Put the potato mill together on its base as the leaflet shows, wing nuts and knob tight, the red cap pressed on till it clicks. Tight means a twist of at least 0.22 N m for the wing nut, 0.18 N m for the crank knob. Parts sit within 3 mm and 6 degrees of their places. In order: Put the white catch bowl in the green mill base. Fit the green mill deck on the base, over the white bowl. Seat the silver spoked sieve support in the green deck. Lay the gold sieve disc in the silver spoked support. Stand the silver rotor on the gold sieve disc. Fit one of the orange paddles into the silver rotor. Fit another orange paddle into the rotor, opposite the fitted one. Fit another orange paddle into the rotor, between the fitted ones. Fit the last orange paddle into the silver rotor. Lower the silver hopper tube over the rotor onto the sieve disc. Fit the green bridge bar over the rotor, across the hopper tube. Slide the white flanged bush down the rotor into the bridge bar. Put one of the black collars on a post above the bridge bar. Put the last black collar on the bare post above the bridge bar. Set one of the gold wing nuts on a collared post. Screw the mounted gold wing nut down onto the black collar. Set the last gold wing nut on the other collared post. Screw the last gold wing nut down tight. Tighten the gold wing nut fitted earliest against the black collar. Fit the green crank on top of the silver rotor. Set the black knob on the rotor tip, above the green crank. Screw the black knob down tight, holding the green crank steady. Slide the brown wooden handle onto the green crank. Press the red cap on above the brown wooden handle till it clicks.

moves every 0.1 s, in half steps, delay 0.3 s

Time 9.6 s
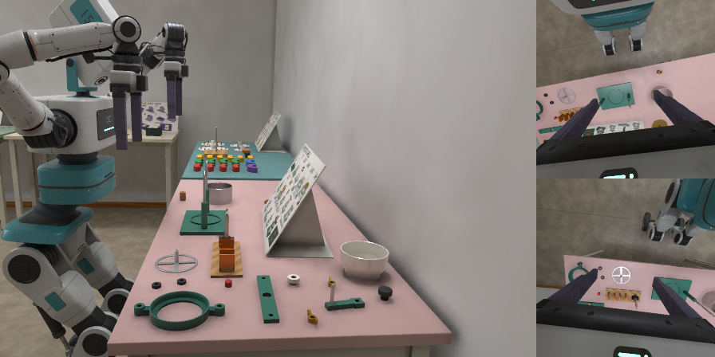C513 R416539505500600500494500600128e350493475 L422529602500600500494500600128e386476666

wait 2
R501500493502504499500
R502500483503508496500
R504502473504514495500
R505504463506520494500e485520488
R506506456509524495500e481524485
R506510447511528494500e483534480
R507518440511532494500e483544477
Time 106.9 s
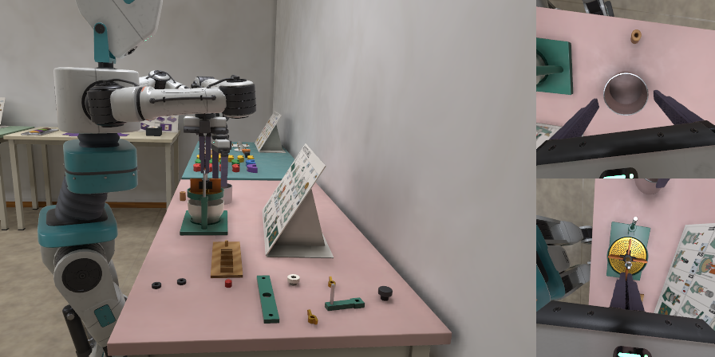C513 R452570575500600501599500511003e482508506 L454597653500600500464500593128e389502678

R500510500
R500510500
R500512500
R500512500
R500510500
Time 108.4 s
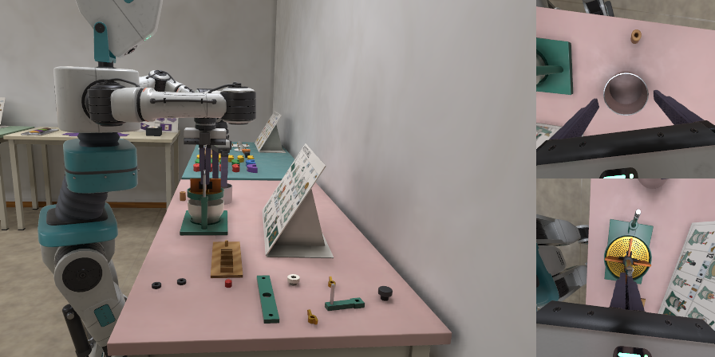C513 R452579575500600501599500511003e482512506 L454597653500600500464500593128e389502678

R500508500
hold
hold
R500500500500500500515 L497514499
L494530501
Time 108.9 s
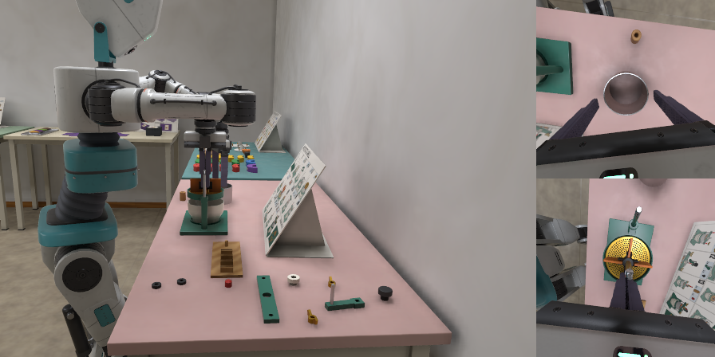C513 R452582575500600501599500511003e482513506 L454597653500600500464500593128e389502678

L494536501
L498532501
L500524500
R500496500 L502516499500500500470
R498476501 L500510500
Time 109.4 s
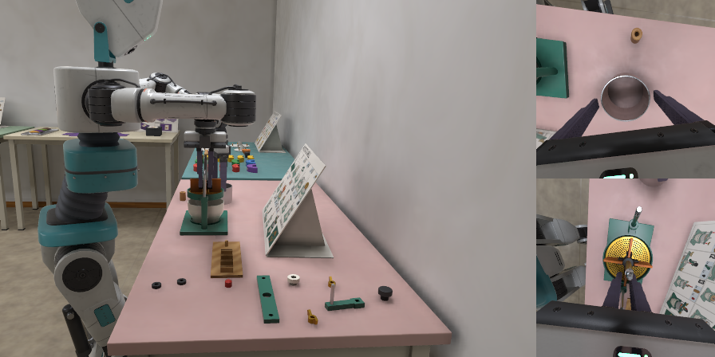C513 R452582575500600500599500511018e482513506 L453602653500600500464500593128e389504678

R499452498
R501426484
R505412466 L500500500
R512420442
R522440418498500501538
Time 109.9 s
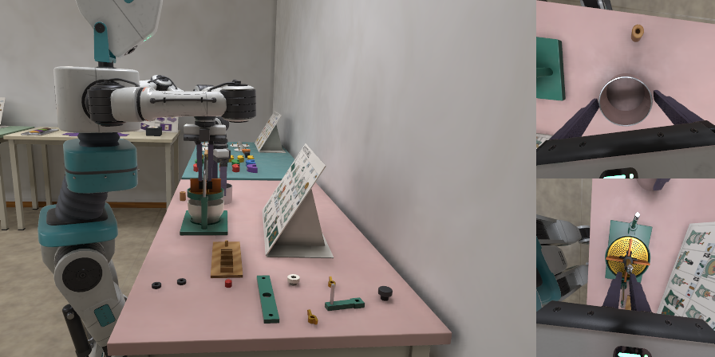C513 R452574574500600501599500511018e482511506 L453606653500600500464500593120e390506678

R535474400
R545506393 L500496500
R549528391 L501480497
R550538392 L501456493e495472498
R549544395e433524391 L500430482e494460497
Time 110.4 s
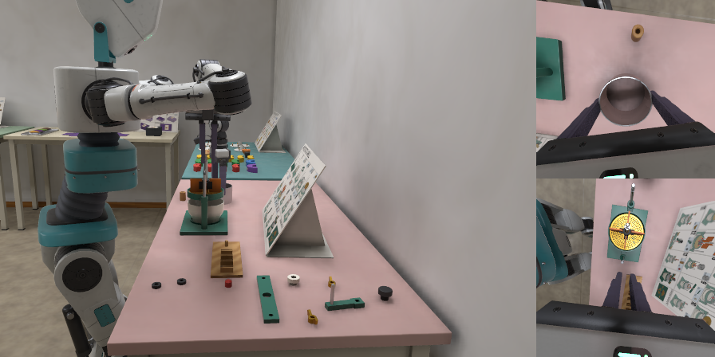C513 R458559554500600501599500511018e479504485 L453606653500600500464500593110e390507678

R550548397 L499412469e493456495
R551548399 L501402454e498448488
R549548400 L500400444
R548548398499502498500 L500400439
R548550398 L499402437
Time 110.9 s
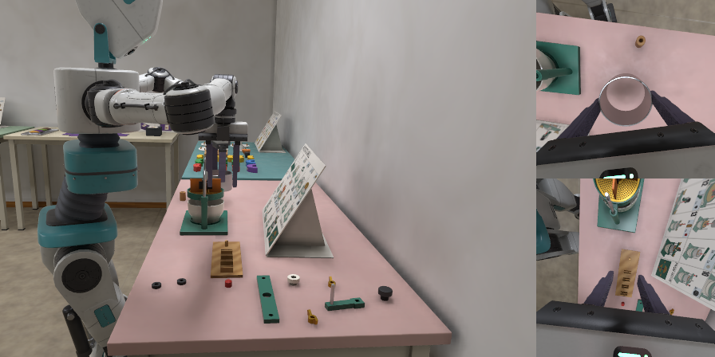C513 R472570525499600501599500511056e463512453 L453590648500600500464500593110e389499678

R549550400 L498402436e510450472
R549550400 L499406433e512448467
R549552400 L499410426e515452460
R550554401 L501416420e520456456
R549556404 L501428411e526460450
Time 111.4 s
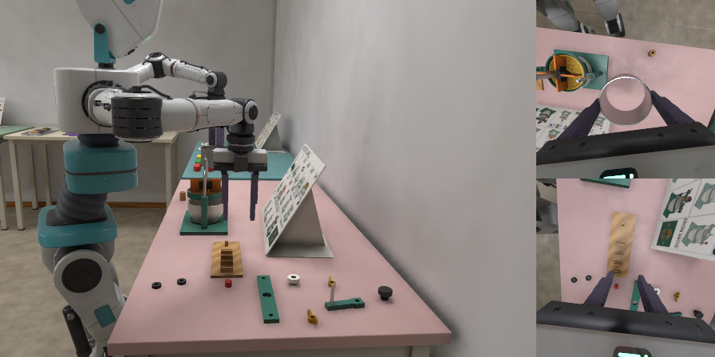C513 R486584497500600501599500510056e443515437 L453562631500600500464500593110e390485672

R546560408 L499444403e531464443
R543562419 L499468394e535472438
R535564434 L498492393e539482437
R521554459 L496526407e537496446
R511540483 L493554427
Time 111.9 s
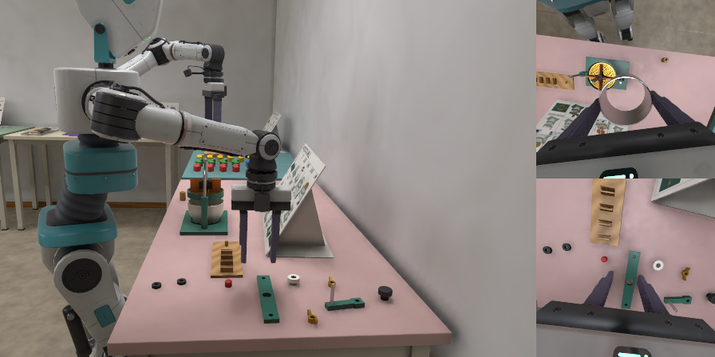C513 R498598472499600501599501510056e436514433 L453543609500600500464500593110e396473658

R505520497 L491572453
L492574472
L494560485
L497540495
L499524498e505504497
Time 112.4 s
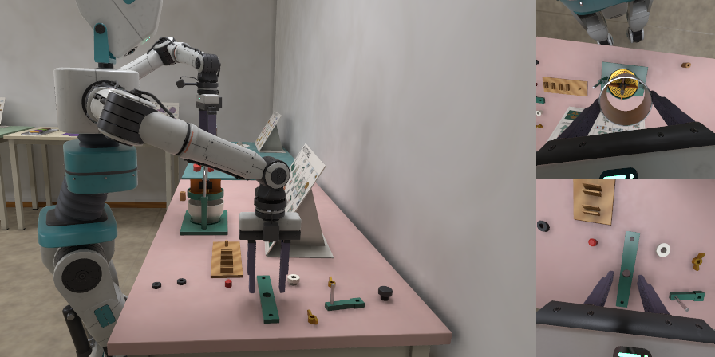C513 R503611462500600500599500510056e439515435 L451555586500600500464500593110e407473645

L499514498
L500508500
hold
L500500500
hold
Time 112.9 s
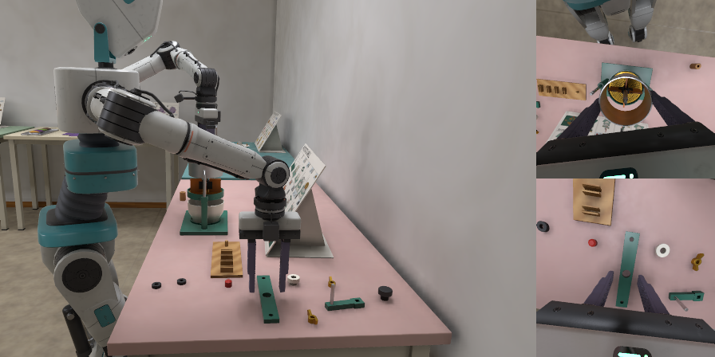C513 R503611462500600500599500510056e439515435 L451563584500600500464500593110e410476644

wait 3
L498500501
L498504501
L500508500
L499508498
L499508498
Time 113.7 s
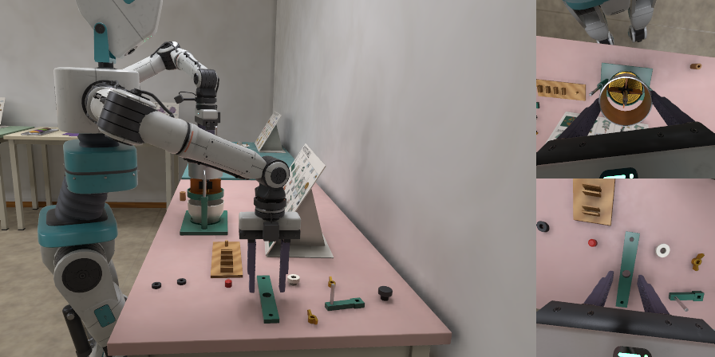C513 R503611462500600500599500510056e439515435 L451564584500600500464500593110e410477644

L500508500
L500508500
L500508500
L500510500
L500510500
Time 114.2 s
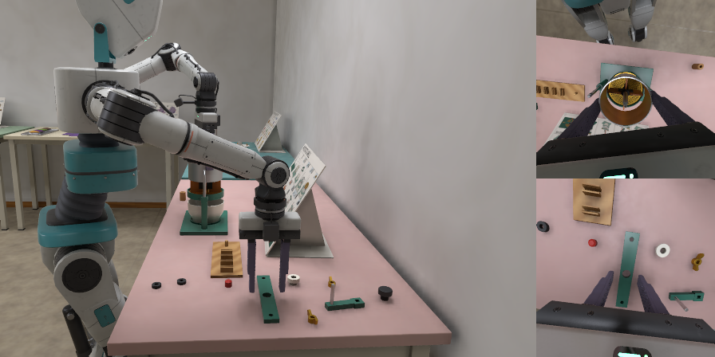C513 R503611462500600500599500510056e439515435 L451567584500600500464500593110e411478644

L498506501
hold
L500498500
hold
hold
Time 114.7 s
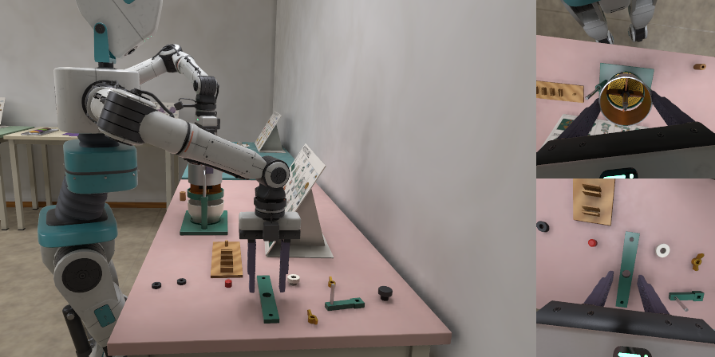C513 R503611462500600500599500510056e439515435 L450569584500600500464500593110e411479644

L500518500
L500536500
L499536498
L500528500e505506493
L500520500e503502494
R500500500 L500512500
L498506501
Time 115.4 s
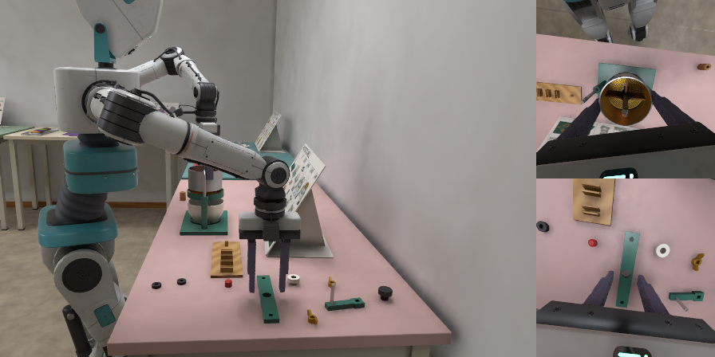C513 R503611462500600500599500510056e439515435 L450574584500600500464500593110e413482644

hold
hold
hold
hold
R500500500
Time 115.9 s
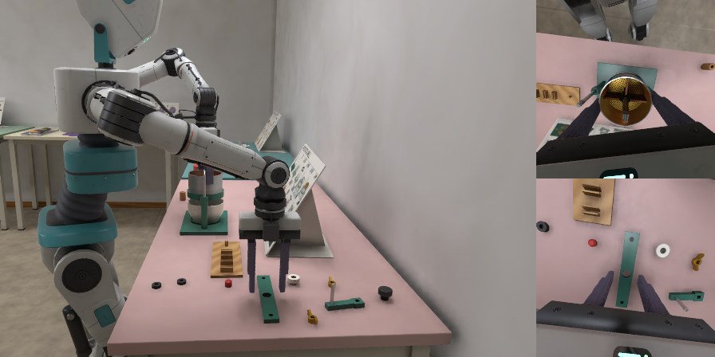C513 R503611462500600500599500510056e439515435 L451578584500600500464500593110e414482643

L498504501500500500514
R502510504 L498502501
R502524508 L500500500
R501526506 L500500500
R500520500500502500464
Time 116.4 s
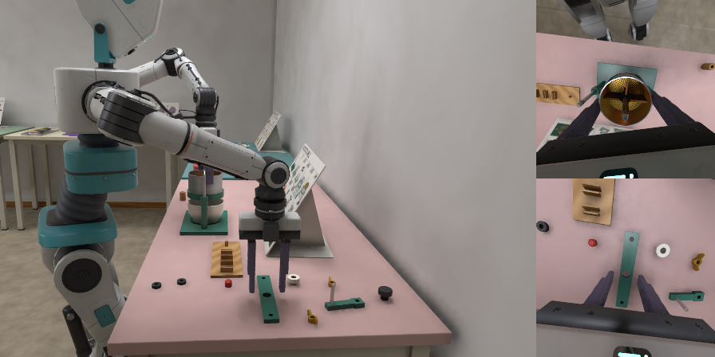C513 R503611462500600500599500510056e439515435 L451578584500600500464500593110e414482643

R500512500
L500498500
R500502500 L500482500
L500460500
L500442500
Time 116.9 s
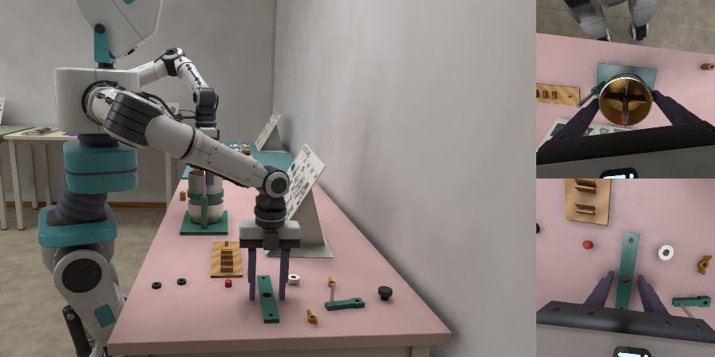C513 R504616463500600500600500509045e441516436 L450578584500600500465500593124e414482643

L498434501
L484432508
R500500500 L466432518501500502460e461462521
R499482503 L443436530501500502460
R497460508 L422438537500500500460
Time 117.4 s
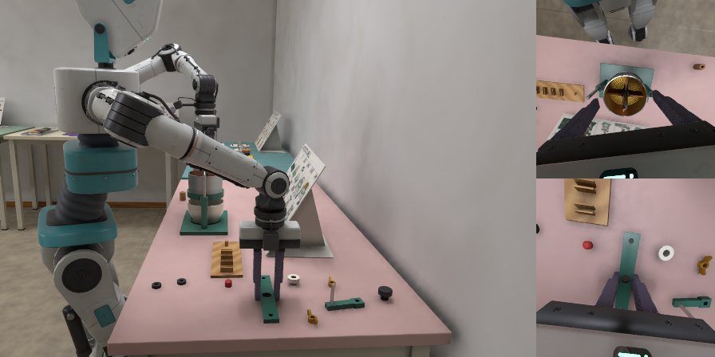C513 R504616463500600500600500509031e441516436 L450567584500600500464500593124e410478645

R486438530 L412440544
R473426555 L411440545501500502460
R464426573 L409440546502500504460e417478548
R459432585 L409442546502500504465e412484547
R454436592 L409442546e409494546
